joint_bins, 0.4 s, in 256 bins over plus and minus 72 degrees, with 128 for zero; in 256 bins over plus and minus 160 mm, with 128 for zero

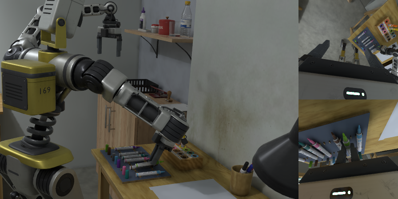R joints 34 53 -51 95 83 -95 65, 338 -262 801, -38 24 -90, -53 -85 0, 14. L joints 130 22 -112 70 -54 98 -136, 487 129 1200, 0 0 -100, 0 -100 0, 110. Torso joints 428. Base. Camera -841 -1046 1400, 80 55 -23, 58 -81 6

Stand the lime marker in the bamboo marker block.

140 129 127 144 96 131 142 1 128 128 128 128 128 128 128 255 128 128 128 128
